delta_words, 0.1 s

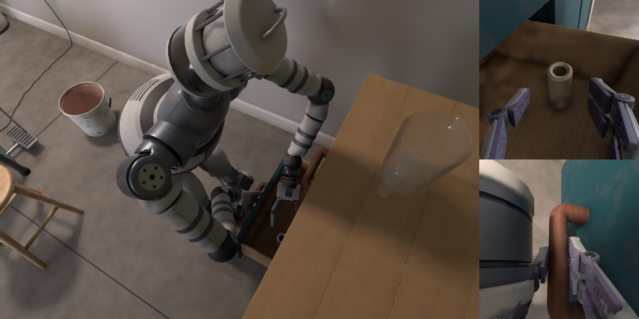R -8 1166 521, 53 78 34, 81 -35 -47, 23. L 97 1108 384, -15 56 -82, -98 0 18, 74. Camera 1220, -5 86 51, 100 6 0

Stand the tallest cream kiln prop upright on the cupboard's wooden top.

R down 1 tipleft 1 close 22 L left 4 down 14 near 18
